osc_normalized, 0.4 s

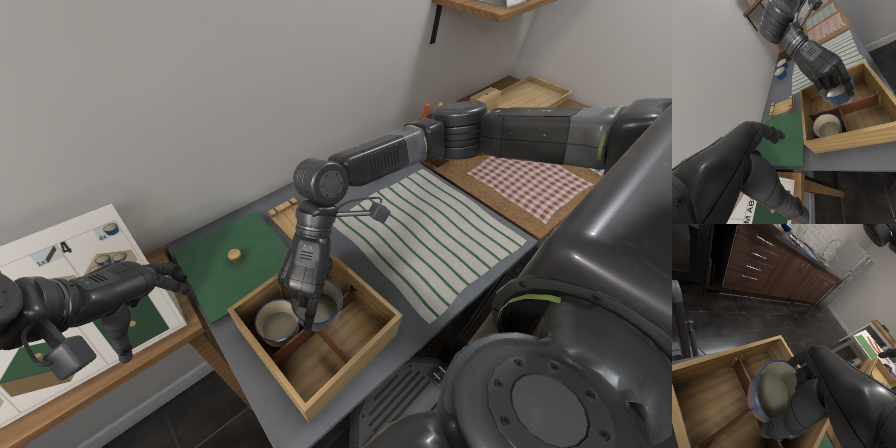R 302 175 156, -1 0 -100, -55 84 0, 60, tips 15 -2 125, 15 100 125, 6 45 63, -10 43 56, -22 42 51. L 398 397 242, 0 -1 -100, -42 91 -1, 96, tips 15 12 123, 24 -105 125, 6 -107 125, -10 -40 66, -22 -39 60. Base. Camera 60 329 692, 50 -42 -75, -66 -75 -2

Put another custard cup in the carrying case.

[-0.245, 0.306, -0.008, 0.002, -0.001, 0.296, 0.07, 0.000, 0.000, 0.000, 0.000, 0.000, 0.000, 0.000, 0.000, 0.000, 0.000, 0.000, 0.000, 0.000, 0.000, 0.000, -0.003, 0.002, 0.000, 0.000, 0.000, 0.000, -1.00, 0.000, 0.000, 0.000, 0.000, 0.000, 0.000, 0.000, 0.000, 0.000, 0.000, 0.000, 0.000, 0.000, 0.000, 0.000, 0.000, 0.000, 0.000]
